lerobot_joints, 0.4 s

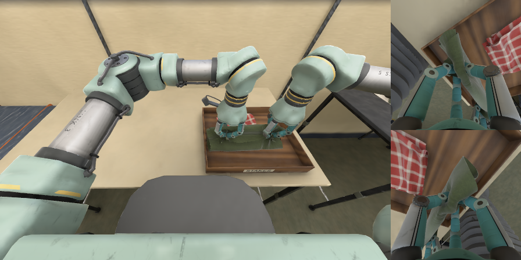R joints 109 59 -101 123 -114 109 28, 400 -283 149, 0 0 -100, -100 0 0, 9, tips 0 -18 145, 4 3 145, -13 6 145. L joints 96 -3 -85 94 -122 115 59, 400 -113 149, 0 0 -100, 100 0 0, 6, tips 0 17 144, 4 -1 144, -12 -4 144. Torso joints 277. Base. Head 0 50. Camera 103 -3 528, 64 0 -77, 0 -100 0
{"right_j1.pos": 108.9, "right_j2.pos": 59.1, "right_j3.pos": -100.8, "right_j4.pos": 123.2, "right_j5.pos": -113.9, "right_j6.pos": 108.6, "right_j7.pos": 28.3, "right_grip.pos": 6, "right_thumb_x.pos": 0.0, "right_thumb_y.pos": -17.7, "right_thumb_z.pos": 145.4, "right_index_x.pos": 3.9, "right_index_y.pos": 3.1, "right_index_z.pos": 144.6, "right_middle_x.pos": -13.3, "right_middle_y.pos": 5.7, "right_middle_z.pos": 145.0, "left_j1.pos": 96.4, "left_j2.pos": -3.0, "left_j3.pos": -85.3, "left_j4.pos": 93.7, "left_j5.pos": -121.7, "left_j6.pos": 115.2, "left_j7.pos": 59.0, "left_grip.pos": 4, "left_thumb_x.pos": 0.0, "left_thumb_y.pos": 17.1, "left_thumb_z.pos": 144.0, "left_index_x.pos": 4.3, "left_index_y.pos": -0.7, "left_index_z.pos": 143.7, "left_middle_x.pos": -11.6, "left_middle_y.pos": -3.7, "left_middle_z.pos": 144.2, "t1.pos": 277.1, "forward.pos": 0.0, "left.pos": 0.0, "turn_left.pos": 0.0, "pan.pos": -0.1, "tilt.pos": 49.9}

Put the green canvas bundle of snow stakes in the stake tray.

{"right_j1.pos": 104.9, "right_j2.pos": 65.2, "right_j3.pos": -103.9, "right_j4.pos": 123.4, "right_j5.pos": -118.1, "right_j6.pos": 104.7, "right_j7.pos": 24.3, "right_grip.pos": 0, "right_thumb_x.pos": 0.0, "right_thumb_y.pos": -9.1, "right_thumb_z.pos": 141.5, "right_index_x.pos": -7.0, "right_index_y.pos": -3.7, "right_index_z.pos": 137.4, "right_middle_x.pos": -1.3, "right_middle_y.pos": 0.8, "right_middle_z.pos": 139.0, "left_j1.pos": 92.1, "left_j2.pos": -8.9, "left_j3.pos": -88.1, "left_j4.pos": 88.4, "left_j5.pos": -124.6, "left_j6.pos": 111.5, "left_j7.pos": 61.2, "left_grip.pos": 0, "left_thumb_x.pos": 0.0, "left_thumb_y.pos": 12.8, "left_thumb_z.pos": 141.9, "left_index_x.pos": -5.3, "left_index_y.pos": 3.0, "left_index_z.pos": 138.2, "left_middle_x.pos": -1.4, "left_middle_y.pos": -1.1, "left_middle_z.pos": 138.8, "t1.pos": 277.1, "forward.pos": 0.0, "left.pos": 0.1, "turn_left.pos": 0.0, "pan.pos": -0.1, "tilt.pos": 49.9}
